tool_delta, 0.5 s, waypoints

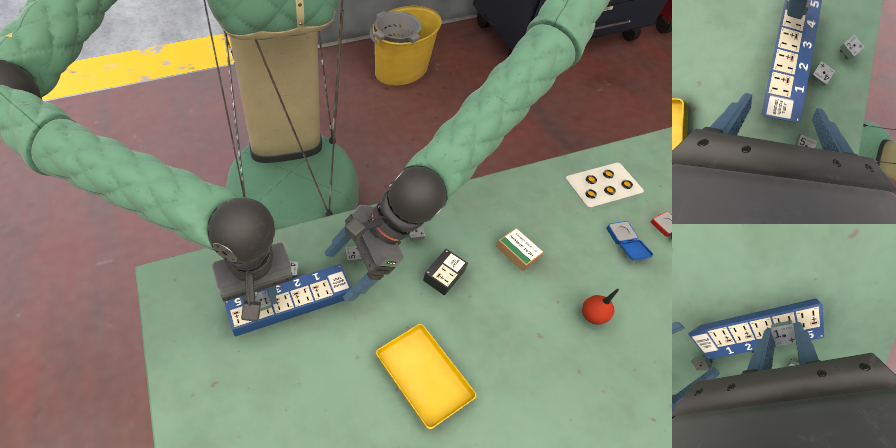R -124 762 382, 0 100 0, -94 0 -34, 28. L 13 776 444, -55 81 -20, -35 0 94, 86. Camera 830, 0 82 58, 100 0 0

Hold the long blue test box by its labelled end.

R500501505500500500472 L496501514501500501489
